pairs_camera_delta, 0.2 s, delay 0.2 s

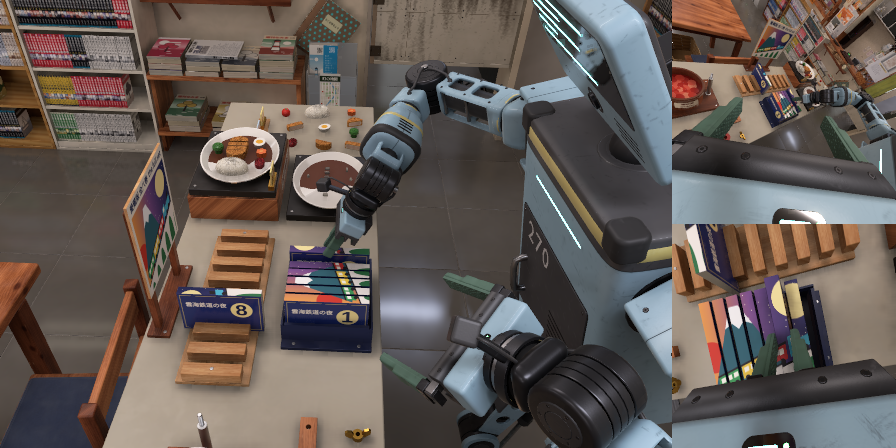R -14 51 1238, -46 67 58, 4 -64 77, 19. L 101 112 647, -52 -17 84, 64 -73 25, 110. Base. Camera 977, 2 -77 -64

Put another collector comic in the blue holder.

R: position x=+0 y=+12 z=+10 rotation rx=-0.3 ry=+0.2 rz=-0.3 grip=+14 | L: position x=+0 y=+0 z=+0
